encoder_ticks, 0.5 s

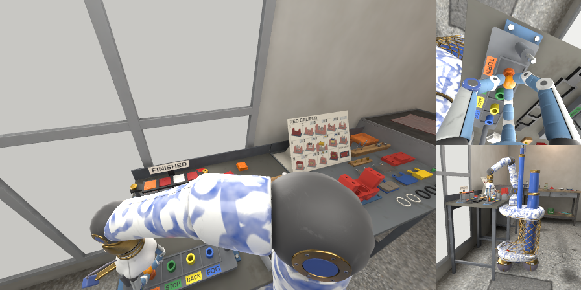R joints -18 7 52 116 -6 59 69, 202 333 929, 0 1 -100, 100 7 0, 17, tips 0 -15 145, 15 9 146, -15 9 145. Torso joints 421. Base. Head -4 34. Camera 28 146 1464, 83 -5 -56, -6 -100 0
1844,2127,2640,3370,1978,2719,2830,17,0,-15,145,15,9,146,-15,9,145,421,0,0,2048,2007,2436

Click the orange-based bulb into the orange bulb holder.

1853,2107,2639,3350,1998,2750,2810,24,0,-19,145,18,10,145,-18,10,145,421,0,0,2048,2007,2436
